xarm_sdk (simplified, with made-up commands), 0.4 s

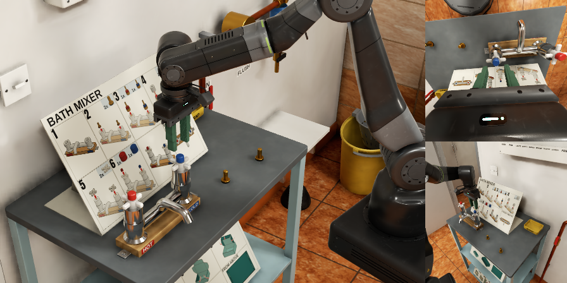R 465 330 190, 0 0 -100, -18 98 0, 36. Base. Camera -501 1161 1046, 59 -58 -56, -70 -72 0
arm.set_servo_cartesian([464.8, 330.4, 190.1, -179.9, -0.2, -169.8])
arm.set_gripper_position(278)
base.move(0.0, 0.0, 0.0)

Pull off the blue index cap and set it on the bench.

arm.set_servo_cartesian([463.8, 330.2, 182.1, -180.0, -0.2, -169.7])
base.move(-0.1, 0.0, 0.0)
